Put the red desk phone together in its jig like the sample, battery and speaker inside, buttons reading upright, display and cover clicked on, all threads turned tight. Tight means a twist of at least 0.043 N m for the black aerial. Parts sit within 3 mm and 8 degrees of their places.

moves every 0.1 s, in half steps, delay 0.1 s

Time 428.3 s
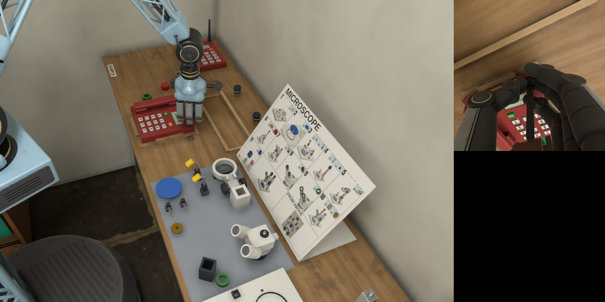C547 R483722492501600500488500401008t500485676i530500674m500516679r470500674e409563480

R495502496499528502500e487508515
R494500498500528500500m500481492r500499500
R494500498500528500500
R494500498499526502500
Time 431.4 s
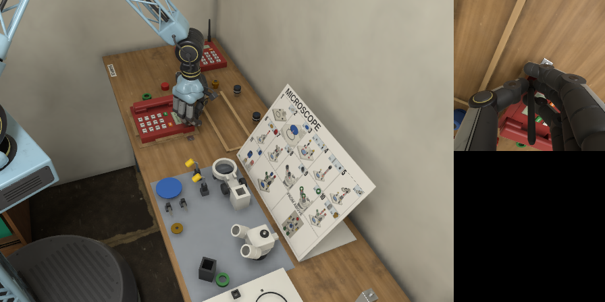C547 R484722492501600499436500423006t500487675i530499674m500516679r470499674e403567487

hold
Rt500507498m500487496
Rt500501500i500501500m500499500
Rt500499500m500501500r500501500
Ri500502500
Rt500499499i500502500m500500499r500502500
Ri500502500m500501499r500502500
Rt500495499i500505500m500504499r500505500
Rt500490500i500515502m500507499r500515502
Rt500487500i500519503m500509499r500520503
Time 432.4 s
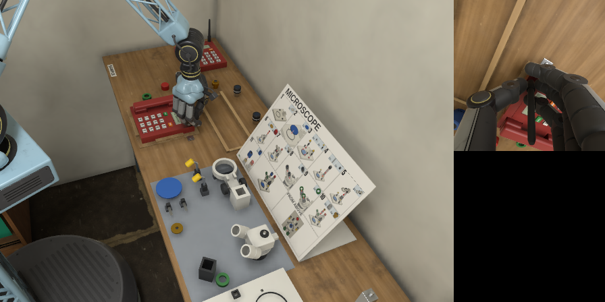C547 R484722492502600499436501423014t500483675i530503674m500520679r470503674e403567487

Rt500488501i500520503m500509500r500520503
Rt500493501m500504500r500514502
Rt500497501i500508501m500501500
R498482499m500498500
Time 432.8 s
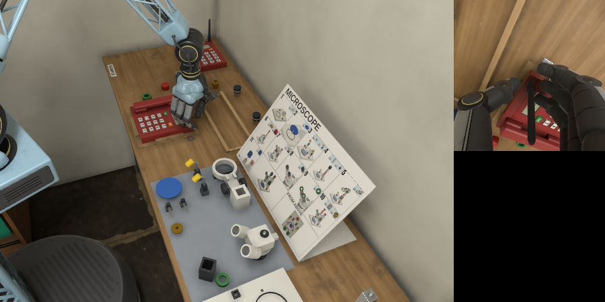C547 R484722492502600499436501423034t500472676i530524677m500528678r470524677e403567487

R496446501
R493414502
R496404501
R498406499499500502500
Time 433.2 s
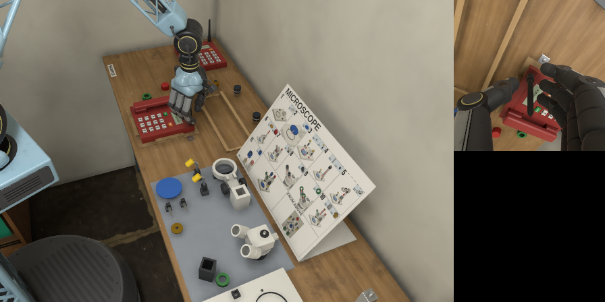C547 R483709492502600500436501423033t500471676i530526678m500527678r470526678e396559482

R501406498
R502406499
R502406501
R500424500
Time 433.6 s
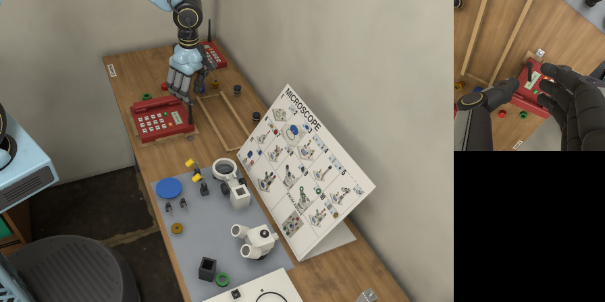C547 R483689492502600500436501423032t500471676i530526678m500527678r470526678e389550474

R498460499
hold
R501502502
hold
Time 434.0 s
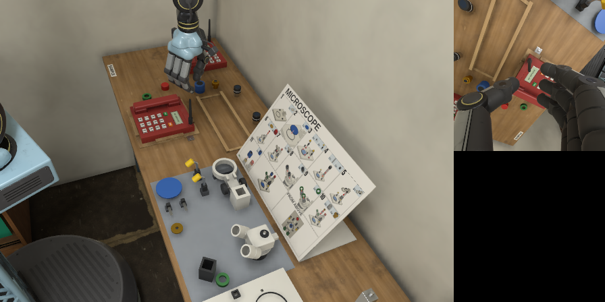C547 R483682492501600499436500423032t500471676i530526678m500527678r470526678e387548472

hold
hold
hold
hold
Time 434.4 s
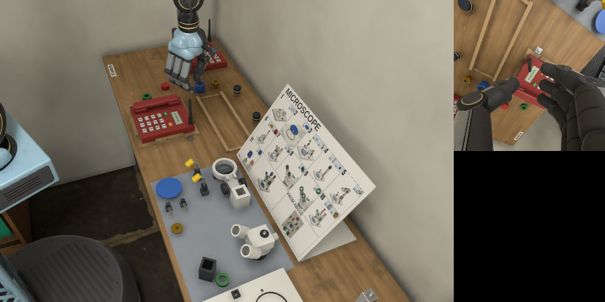C547 R483682492501600499436500423032t500471676i530526678m500527678r470526678e387548472

hold
hold
hold
hold
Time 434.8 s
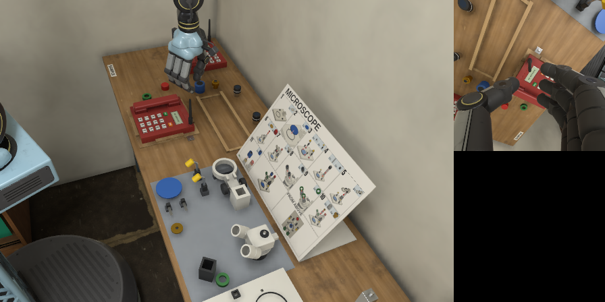C547 R483682492501600499436500423032t500471676i530526678m500527678r470526678e387548473

done
